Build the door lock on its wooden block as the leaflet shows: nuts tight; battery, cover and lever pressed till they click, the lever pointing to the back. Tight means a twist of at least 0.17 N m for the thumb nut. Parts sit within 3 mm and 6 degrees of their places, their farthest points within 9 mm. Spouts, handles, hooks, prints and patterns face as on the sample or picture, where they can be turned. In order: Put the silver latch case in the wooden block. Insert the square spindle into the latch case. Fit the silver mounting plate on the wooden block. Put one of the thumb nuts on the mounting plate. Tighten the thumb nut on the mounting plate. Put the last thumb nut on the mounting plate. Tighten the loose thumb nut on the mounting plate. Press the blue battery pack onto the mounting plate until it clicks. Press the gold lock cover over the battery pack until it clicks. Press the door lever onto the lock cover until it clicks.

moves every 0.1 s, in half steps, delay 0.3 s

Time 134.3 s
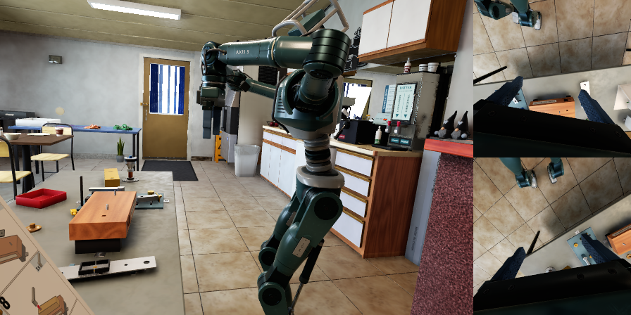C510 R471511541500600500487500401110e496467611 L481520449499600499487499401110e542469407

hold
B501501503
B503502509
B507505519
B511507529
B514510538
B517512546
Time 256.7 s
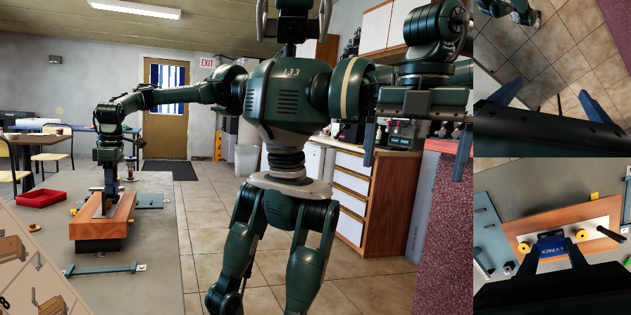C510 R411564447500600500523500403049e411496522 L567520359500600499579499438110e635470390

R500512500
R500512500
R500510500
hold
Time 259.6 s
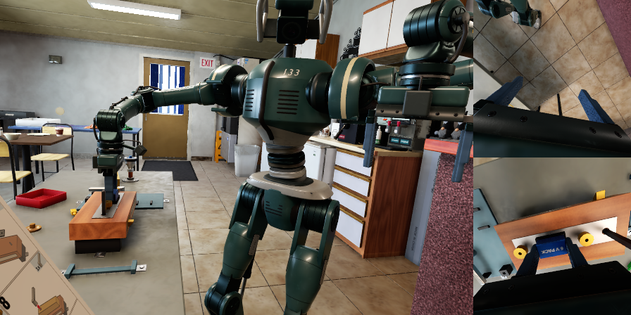C510 R411569447500600500524500403049e411498521 L567520359500600499579499439110e635470390

R500500500500500500500
hold
hold
hold
R500500500500500500510
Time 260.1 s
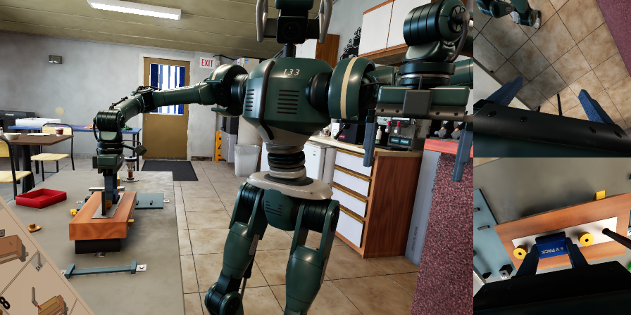C510 R411569447500600500524500403049e411498521 L567520359500600499579499439110e635470390

hold
hold
hold
hold
hold
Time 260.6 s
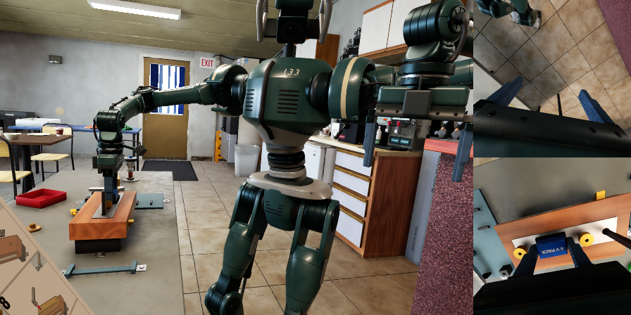C510 R411569447500600500524500403059e411498521 L567520359500600499579499438110e635470390

R500498500
R500482500
R499460502
R495450513501494498500
R488454528501488498500
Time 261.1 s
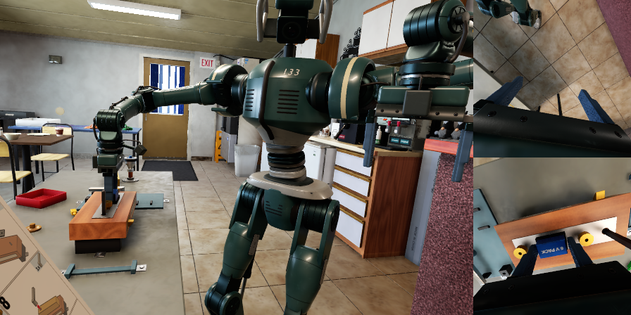C510 R411568447500600500524500403059e411498521 L567520359500600499579499438110e635470390

R478472545500478500500
R472492562500470500532
R464508581500462500500
R458514591500458500500
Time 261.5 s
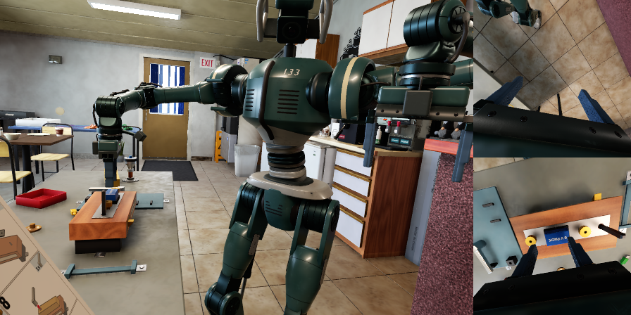C510 R410558451501600500530500404059e411495525 L567520359500600499579499438110e635470390

R456518599500454500500
R457518600500452500500
R455518601500452500500
R456518599500454500500
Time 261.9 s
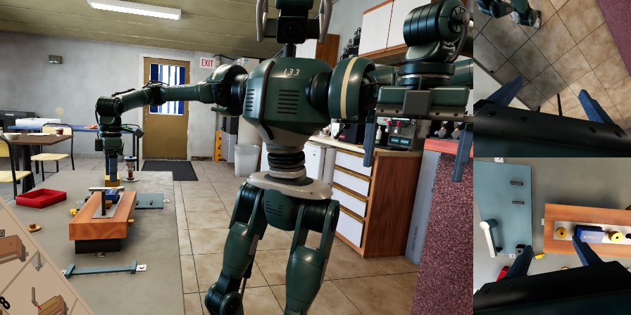C510 R402560469500600500555500417081e416491540 L567520359500600499579499438110e635470390

R455518601500452500500
R456516599500452500500
R456516599502452501500
R456518599502454501500e523490531
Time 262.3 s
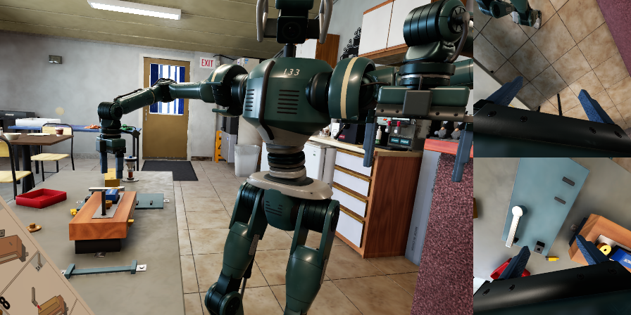C510 R393564491501600499581499441091e423487554 L567520359500600499579499438110e635470390

R455518601500452500500
R454516596497452501500
R456518599500452500500
R456518599502452501500
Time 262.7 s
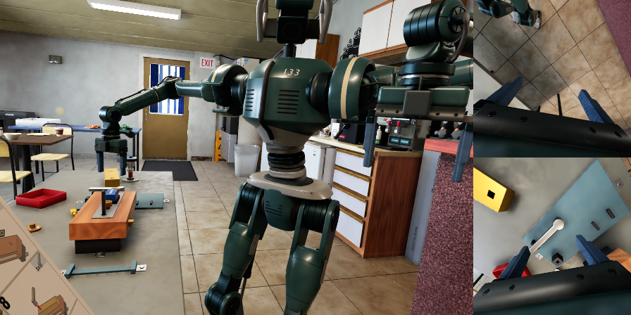C510 R383568512501600500596499472091e429483562 L567520359500600499579499438110e635470390

R456518599501452503500
R456516599499454502500
R458514591500456500500
R462514580500460500500
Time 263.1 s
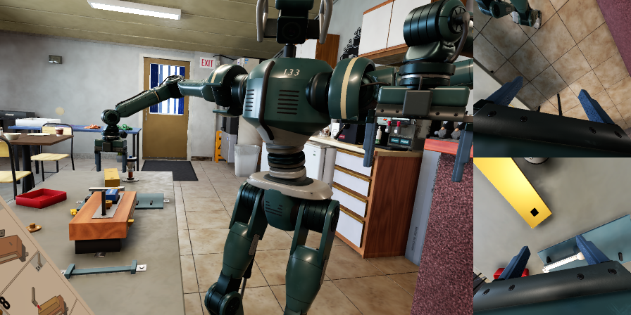C510 R374572534501600500600499507091e432481565 L567520359500600499579499439110e635470390

R473512561502468501500
R481506542502478501500
R491502520
hold
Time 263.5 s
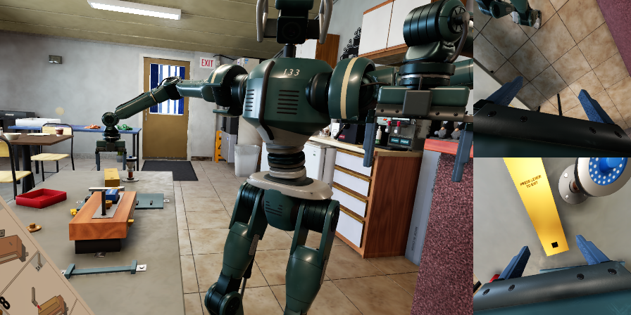C510 R366575553501600499593500536091e431483563 L567520359500600499579499438110e635470390

R500502500
hold
R500502500500500500482
R501516498
R501534498
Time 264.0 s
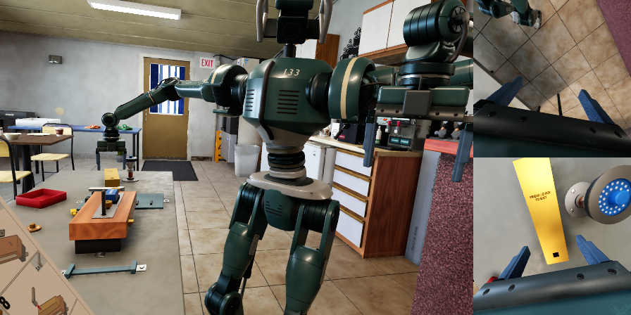C510 R364576556500600500591500542091e429484562 L567520359500600499579499438110e635470390

R499544497
R501544498
R501540498499498502500
R500534500
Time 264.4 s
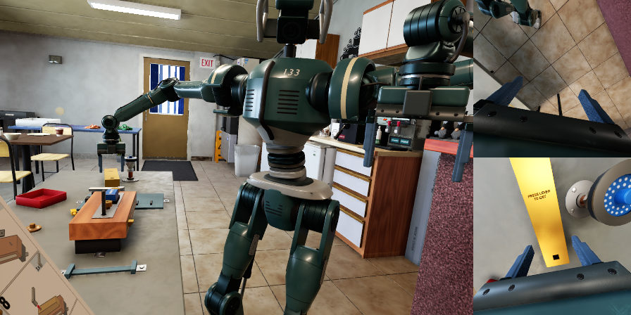C510 R364579556500600500591500542073e428485560 L567520359500600499579499438110e635470390

R499522502500500500500
hold
hold
R501500498500500500460
